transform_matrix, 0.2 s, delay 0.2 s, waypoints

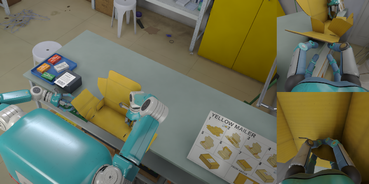R 473 -86 826, -14 0 -99, 71 -69 -10, 1, tips 0 -6 122, 7 0 123, 0 8 122, -7 0 122. L 387 275 837, 43 -86 -26, -56 -48 67, 37, tips 0 25 123, 25 0 123, 0 -25 123, -25 0 123. Base. Camera -315 -502 2072, 61 31 -73, 53 -84 9
right matrix: 0.686 0.714 -0.143 0.473 0.721 -0.693 -0.004 -0.086 -0.102 -0.100 -0.990 0.826; gripper: 0.001; thumb: 0.000 -0.006 0.122; index: 0.007 0.000 0.123; middle: 0.000 0.008 0.122; ring: -0.007 0.000 0.122
left matrix: 0.705 -0.561 0.435 0.387 0.147 -0.485 -0.862 0.275 0.694 0.672 -0.259 0.837; gripper: 0.037; thumb: 0.000 0.025 0.123; index: 0.025 0.000 0.123; middle: 0.000 -0.025 0.123; ring: -0.025 0.000 0.123
base: 0.000 0.000 0.000

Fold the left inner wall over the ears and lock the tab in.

right matrix: 0.677 0.714 -0.176 0.471 0.724 -0.689 -0.009 -0.087 -0.128 -0.121 -0.984 0.808; gripper: 0.000; thumb: 0.001 0.020 0.100; index: -0.032 0.000 0.082; middle: 0.000 -0.028 0.086; ring: 0.030 0.000 0.084
left matrix: 0.736 -0.657 0.164 0.394 -0.130 -0.375 -0.918 0.244 0.664 0.655 -0.361 0.877; gripper: 0.054; thumb: 0.000 0.036 0.123; index: 0.032 0.000 0.123; middle: 0.000 -0.032 0.123; ring: -0.032 0.000 0.123
